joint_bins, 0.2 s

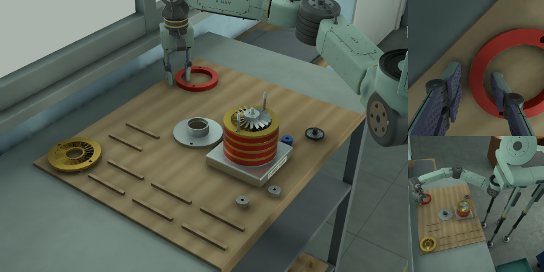R joints 41 96 -87 63 -86 95 -114, 863 -104 35, 0 0 -100, -68 -73 0, 36. Torso joints 619. Base. Camera 23 911 780, 48 -65 -59, -81 -59 -1

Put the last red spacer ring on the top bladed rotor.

128 128 128 128 128 128 128 0 128 128 128 128
